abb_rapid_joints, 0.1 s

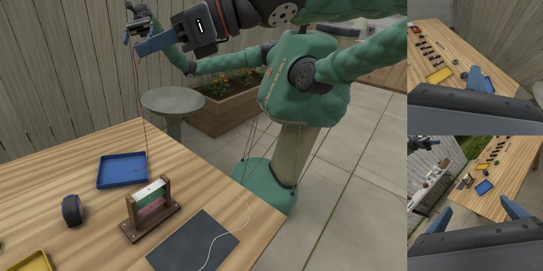R joints 69 18 -33 89 -83 79 -10, 851 48 359, 3 91 -41, 95 -15 -28, 110. L joints 7 127 -13 95 -14 26 -45, 755 704 457, 87 -22 -44, -24 -97 0, 0. Torso joints 519. Camera 715 1076 534, -15 -82 -55, -99 14 7
T_ROB_R: MoveAbsJ [68.6,18.2,-33.3,89.4,-83.0,78.5,-10.3], vmax, fine, tool0;
T_ROB_R: g_MoveTo 110.0;
T_ROB_L: MoveAbsJ [7.0,126.8,-13.1,94.8,-13.9,25.6,-45.0], vmax, fine, tool0;
T_ROB_L: g_MoveTo 0.0;
Set_torso [519.4];

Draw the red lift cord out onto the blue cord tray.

T_ROB_L: MoveAbsJ [6.7,127.1,-13.0,94.7,-13.9,25.7,-44.8], vmax, fine, tool0;
T_ROB_L: g_MoveTo 0.1;
